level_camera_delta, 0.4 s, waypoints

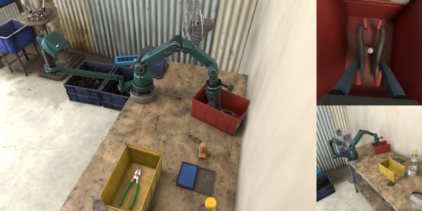R 282 857 839, 18 97 -14, -60 0 -80, 53. Camera 899, 0 70 72, 100 1 0

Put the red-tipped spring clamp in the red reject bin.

R499519503499498499490
